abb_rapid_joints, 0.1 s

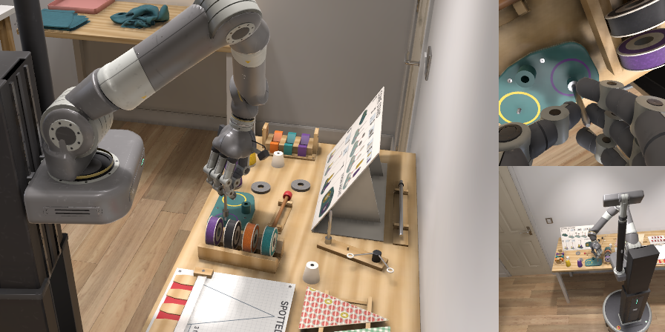R joints 7 49 53 122 -62 57 -163, 350 253 125, -21 -8 -97, -67 -71 20, 2, tips 0 -13 176, 30 3 176, 0 13 179, -30 5 176. Torso joints 900. Base. Camera 417 -1145 1010, 0 86 -51, 100 1 1
MoveAbsJ [7.0,49.1,53.3,122.4,-62.0,57.1,-163.2], vmax, fine, tool0;
g_MoveTo 2.4;
Set_thumb [0.0,-12.7,175.7];
Set_index [30.3,3.0,175.8];
Set_middle [0.0,13.0,179.5];
Set_ring [-30.3,5.2,176.2];
Set_torso [899.8];
Set_base [0.0,0.0,0.0];

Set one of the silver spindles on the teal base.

MoveAbsJ [6.4,49.7,52.6,122.2,-62.5,56.7,-162.8], vmax, fine, tool0;
g_MoveTo 0.0;
Set_thumb [0.0,-4.4,172.4];
Set_index [30.3,3.5,175.7];
Set_middle [0.0,-0.7,173.7];
Set_ring [-30.3,5.0,176.2];
